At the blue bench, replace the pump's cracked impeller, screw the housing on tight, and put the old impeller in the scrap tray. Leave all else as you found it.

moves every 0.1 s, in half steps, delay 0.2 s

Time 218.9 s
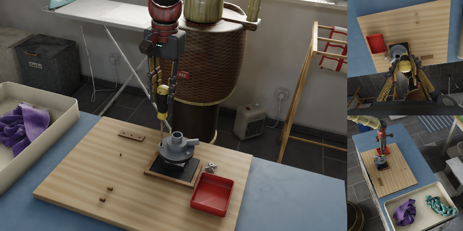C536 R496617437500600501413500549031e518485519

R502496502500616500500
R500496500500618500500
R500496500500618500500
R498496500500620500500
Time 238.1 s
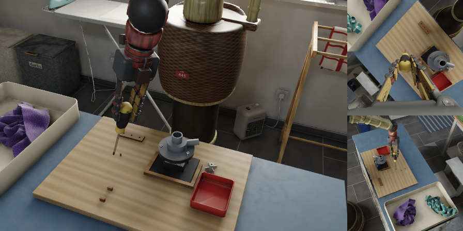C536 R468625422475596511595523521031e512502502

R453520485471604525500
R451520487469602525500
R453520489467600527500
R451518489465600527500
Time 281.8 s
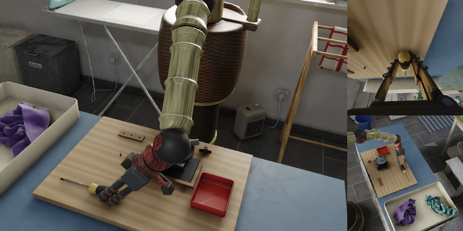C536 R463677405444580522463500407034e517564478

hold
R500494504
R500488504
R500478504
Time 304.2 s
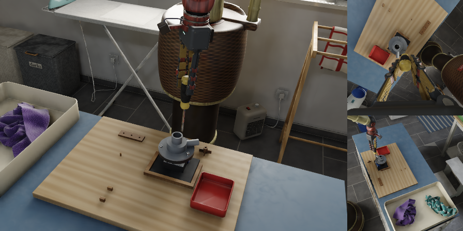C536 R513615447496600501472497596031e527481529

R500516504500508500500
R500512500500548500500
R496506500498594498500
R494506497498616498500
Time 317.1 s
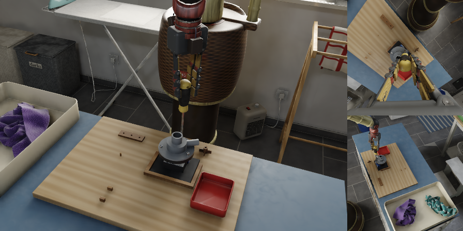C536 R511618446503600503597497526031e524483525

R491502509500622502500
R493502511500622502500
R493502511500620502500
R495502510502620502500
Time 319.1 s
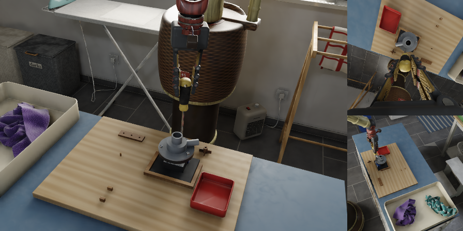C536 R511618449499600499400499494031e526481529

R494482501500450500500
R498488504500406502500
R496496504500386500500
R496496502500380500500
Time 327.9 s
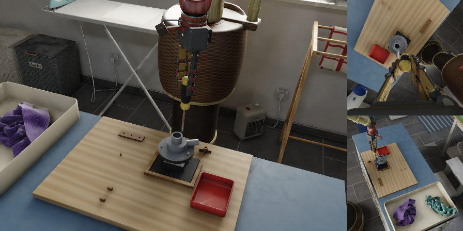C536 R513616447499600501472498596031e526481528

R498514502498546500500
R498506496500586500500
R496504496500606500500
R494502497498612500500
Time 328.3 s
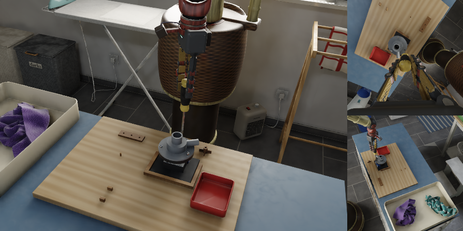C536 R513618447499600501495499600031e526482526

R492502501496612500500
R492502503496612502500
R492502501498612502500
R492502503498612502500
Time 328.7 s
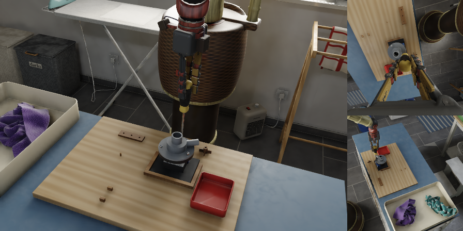C536 R512618446501600502570498572031e525483526

R490502503500612502500
R489502505500612502500
R493502507500612504500
R495502510500612504500
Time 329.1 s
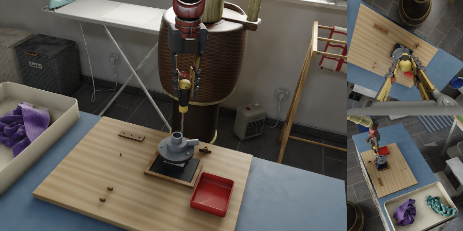C536 R510618446502600501600498497031e524483525

R497502512500612504500
R495502514500612502500
R497502514500612502500
R499502510502614502500
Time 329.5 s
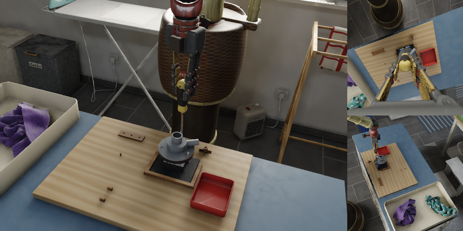C536 R510618447502600499566498424031e524482527

R503502508502614502500
R501502508502606500500
R501502508500568500500
R499502506500530500500
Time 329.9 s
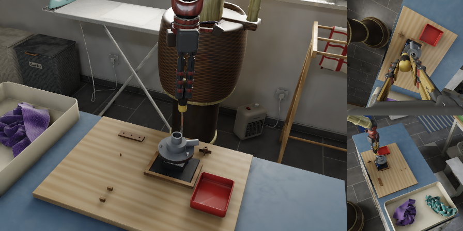C536 R510618448500600499490499400031e525481528

R500502504
hold
R500502504500510500500
R504502504500542502500
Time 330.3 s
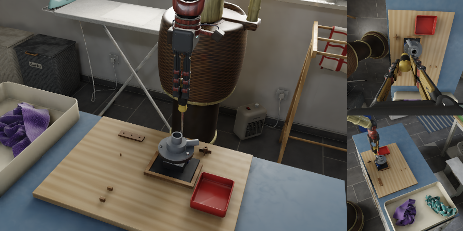C536 R510618448500600499471499404031e525481528

R503502506500572502500
R500504504500556500500
R494504501500526500500
Re500512498
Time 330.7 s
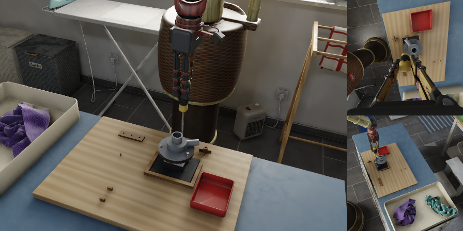C536 R511618448500600500444500417031e525482527

hold
hold
R500502504498502504500
R500502504498498504500
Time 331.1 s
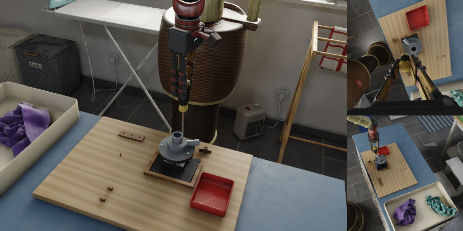C536 R510618448501600501441501419031e525482527

R496498504498494502500
R496492504498490502500
R498480502498482502500
R504466500498468504500
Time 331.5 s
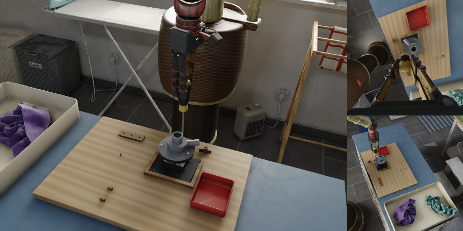C536 R510618448501600501443501418031e525482527

R510462499498436502500
R515466493500406500500
R515470490500394500500
R513476487500390500500
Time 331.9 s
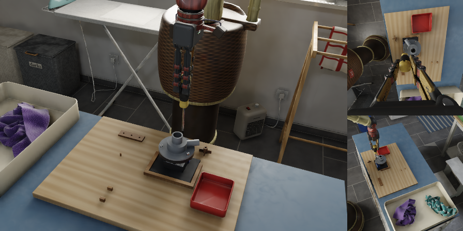C536 R512612447499600499477499403031e526479530

R513486487500390500500
R513494487500390500500
R511496487500390500500
R509494487500390498500
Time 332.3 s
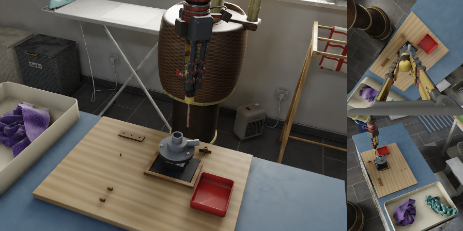C536 R515609443500600499555499417031e528479529

R509496487500390498500
R510498485500388500500
R507496487498388500500
R507496491498390500500
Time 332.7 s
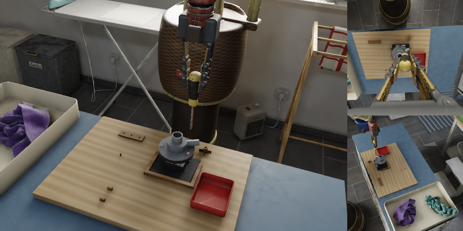C536 R517609440501600500599499484031e528481526

R505496488500390500500
R503496486500388500500
R501496486500388500500
R499498492498390500500
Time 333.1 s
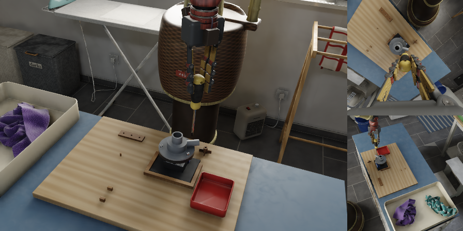C536 R519609436501600501571499571031e528482523

R497494492498390500500
R495494489500390500500
R493496489500388500500
R491502493498388500500
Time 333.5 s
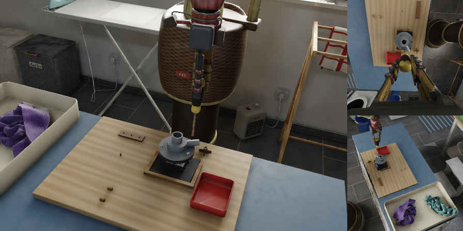C536 R519609433501600501506499600031e528484521

R489504493498390500500
R487504491500392500500
R487502493500406500500
R490502495500428500500
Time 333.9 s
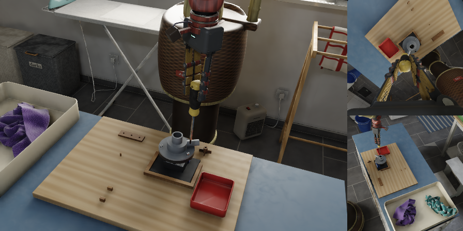C536 R517610430500600501430499572031e528486519

R494498499498460500500
R498496504
R500496504500498500500
hold
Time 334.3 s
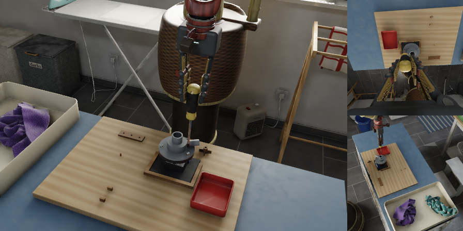C536 R515611429499600501406499535031e527486518

hold
hold
hold
R499512506
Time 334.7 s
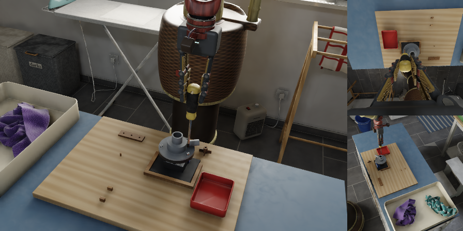C536 R515611429499600501406499535031e527486517

R501528508
R501532506
R499524506498508500500
R500510502498548500500
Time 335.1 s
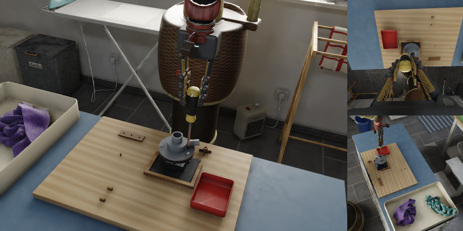C536 R516616429499600501406499535031e527488516

R502506500500592500500
R502504498500616500500
R502504496500620500500
R498504496500620500500
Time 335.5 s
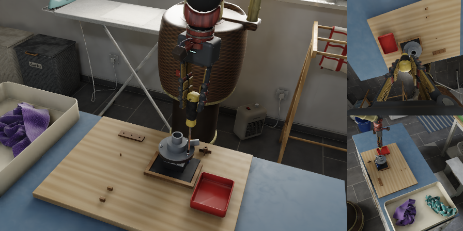C536 R516617429500600501440499580031e527489515

R496504498498620500500
R496504498498622502500
R494504499498622502500
R492504501498620502500
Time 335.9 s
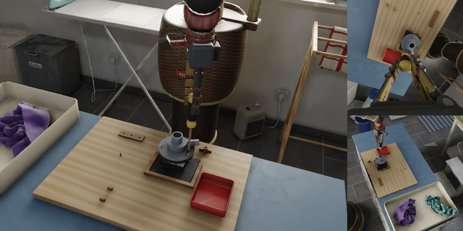C536 R516617427501600502514498599031e526490513

R491504505496620502500
R493504505498620504500
R493504507498620504500
R491504505500622502500
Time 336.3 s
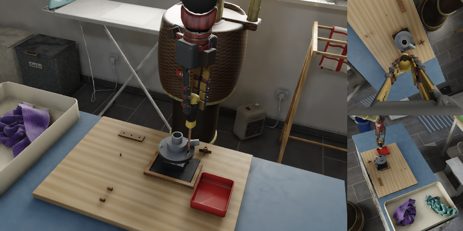C536 R515617427502600500591498541031e526490514

R491504507500622502500
R493504509500620502500
R497504512500620504500
R497504512502620502500
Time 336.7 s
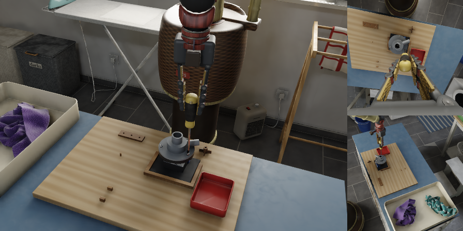C536 R514617427502600499593498464031e525489515

R499504510502620502500
R497504512502622500500
R501504514500622500500
R503502512500620500500
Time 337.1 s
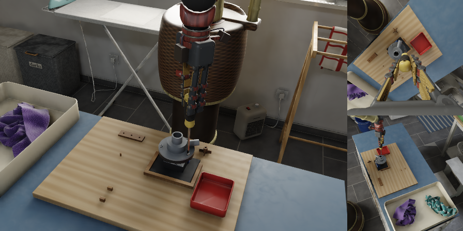C536 R514617428500600499519499402031e526488515

R503502508502620500500
R505502507502620500500
R505502507500620500500
R506502505500620500500
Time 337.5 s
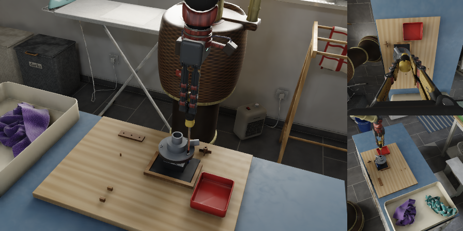C536 R514617429499600499444499417031e527488516

R501502506498614498500
R498502504498572498500
R498502504
R498502502500504500500
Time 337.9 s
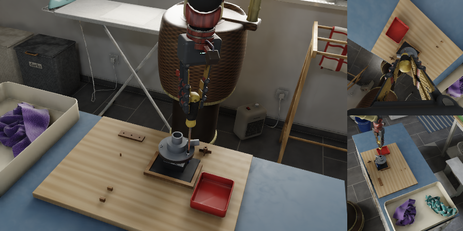C536 R515617429499600501401499488031e527488515

hold
R500502504
R501500506498500502500
R501492506
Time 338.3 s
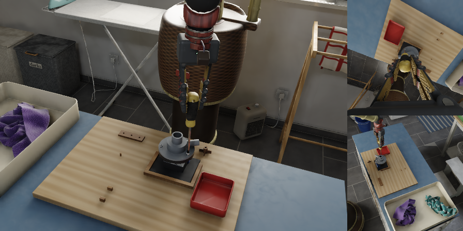C536 R515617429499600501401499490031e527489515

R497484506498492500500
R494482501500450498500
R496488504500406500500
R496494504500386500500
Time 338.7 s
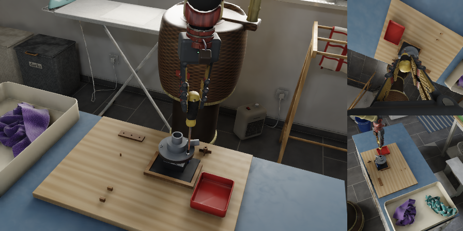C536 R515616429499600500401499483031e527488516

R498496502500382500500
R498496500500380500500
R498496500500380500500
R498496500500380500500
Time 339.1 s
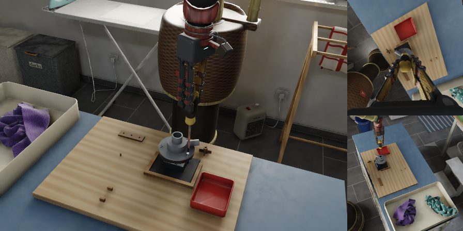C536 R515615429499600500448499415031e527487516

R498496500500380500500
R500496498500380500500
R502496498500382500500
R502496500500382500500
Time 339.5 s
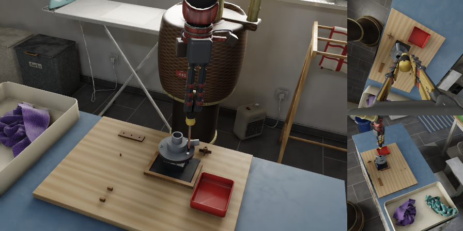C536 R514615428500600499545499411031e526488516

R502494500500380500500
R504494502500380500500
R504496502500380500500
R504496504500380500500
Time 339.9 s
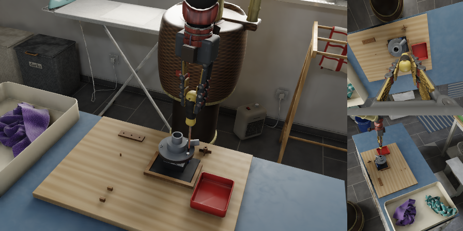C536 R515615427500600499598500479031e526488516

R504496504500380500500
R504496504500380500500
R501496506500380500500
R501496506500380500500
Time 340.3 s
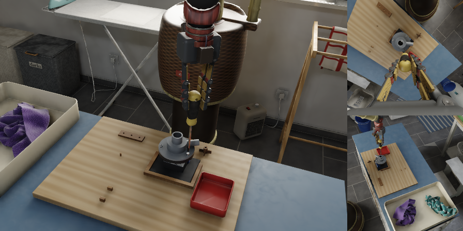C536 R516615428501600500584499554031e527488515

R501496506500380500500
R501496506500380500500
R499496506500390500500
R499496506500430500500
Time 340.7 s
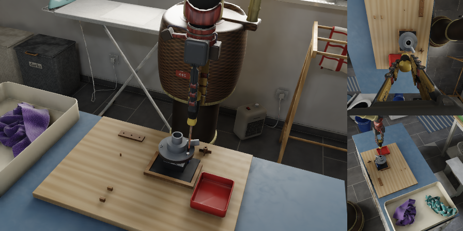C536 R517615428500600501509499600031e527488515

hold
Re496514498
hold
hold
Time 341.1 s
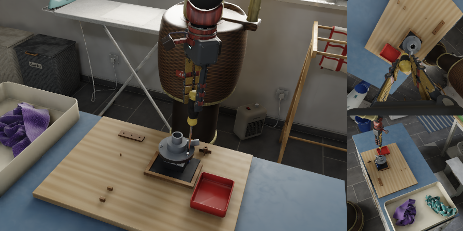C536 R517616429500600501468499595031e527488516

R498506504
R498516502500506500500
R498514500500548500500
R498506500498594500500
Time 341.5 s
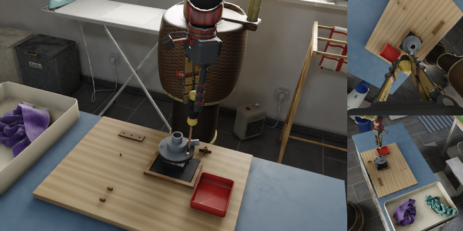C536 R517617429500600501469499595031e527489515

R494506499498616500500
R492504499498620500500
R492504501498622500500
R492504499500622502500
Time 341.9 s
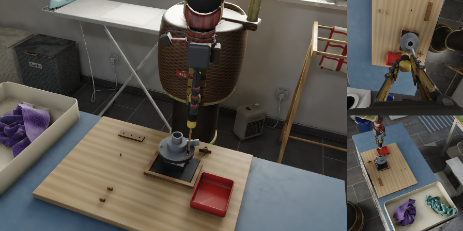C536 R516617428501600501535499594031e526490514

R492504501500620502500
R491504505500620502500
R495504510498620504500
R495504508500620504500
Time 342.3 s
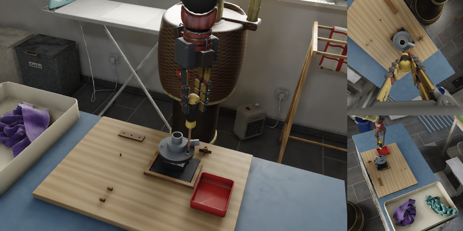C536 R515617427502600500595498531031e525490514

R493504509500622502500
R493504511500622500500
R497504512500620502500
R499504510502620502500
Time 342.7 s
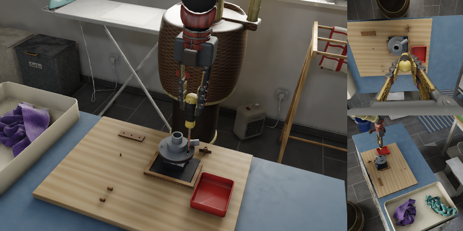C536 R514617428501600498576498435031e525489515

R499504512502620500500
R501504510502620500500
R503502510502622500500
R503502508502622500500
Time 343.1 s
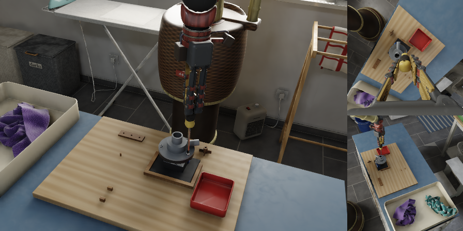C536 R514617429500600498509498400031e526489516

R505502509500620500500
R505502507500620500500
R503502506500620498500
R502502502500612498500
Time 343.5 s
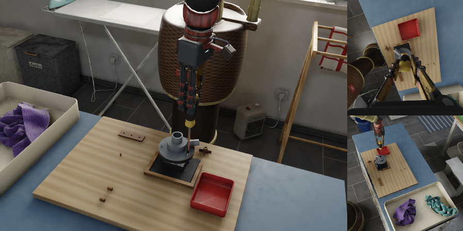C536 R515617429498600500427498431031e527489516

R502502502500572500500
hold
R499502506498504500500
hold
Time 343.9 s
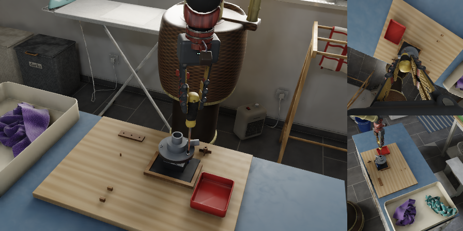C536 R515617429499600501401499489031e527489515

hold
R498492504
R498482502500492500500
R496482502500450500500
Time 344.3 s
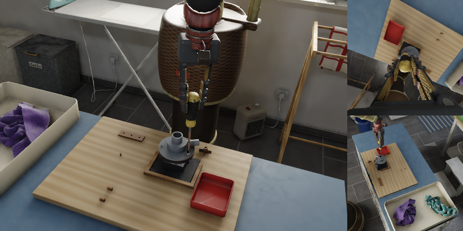C536 R515617429499600501401499490031e527489515

R496488504500406500500
R497494506500386500500
R498496502500382500500
R498498500500380500500
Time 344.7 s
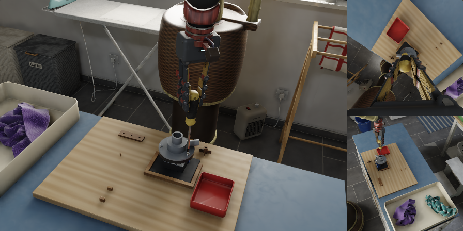C536 R515616429499600500416499446031e527488517

R498498500500380500500
R498496500500380500500
R498494500500380500500
R500494500500380500500
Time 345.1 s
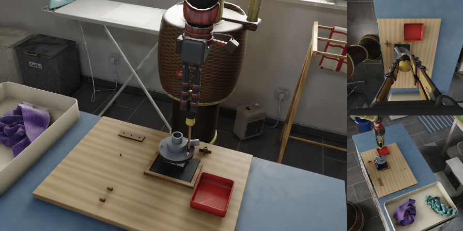C536 R515616428499600499490499400031e527488516

R502496500500380500500
R502496500500382500500
R502496500500382500500
R502496502500380500500
